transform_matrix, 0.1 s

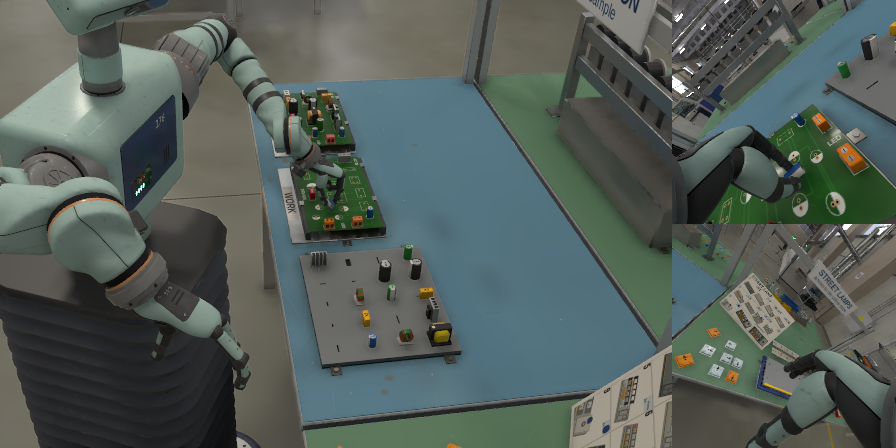R 365 -434 422, 0 0 -100, 100 0 0, 81, tips 13 -10 103, 18 89 104, 3 90 105. L 280 435 44, 5 -7 -100, -81 -59 0, 4, tips 13 -26 105, 13 -49 106, 5 -37 56. Base. Camera 635 -942 1040, -19 78 -60, 96 27 4
right matrix: 0.000 1.000 0.001 0.365 1.000 0.000 0.000 -0.434 0.000 0.001 -1.000 0.422; gripper: 0.081; thumb: 0.013 -0.010 0.103; index: 0.018 0.089 0.104; middle: 0.003 0.090 0.105
left matrix: 0.583 -0.811 0.049 0.280 -0.808 -0.585 -0.073 0.435 0.088 0.003 -0.996 0.044; gripper: 0.004; thumb: 0.013 -0.026 0.105; index: 0.013 -0.049 0.106; middle: 0.005 -0.037 0.056
base: 0.000 0.000 0.000

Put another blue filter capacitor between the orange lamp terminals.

right matrix: 0.000 1.000 0.000 0.365 1.000 0.000 0.001 -0.434 0.001 0.000 -1.000 0.422
left matrix: 0.600 -0.799 0.050 0.275 -0.796 -0.602 -0.071 0.442 0.086 0.003 -0.996 0.039; gripper: 0.000; thumb: 0.014 -0.034 0.103; index: 0.014 -0.042 0.104
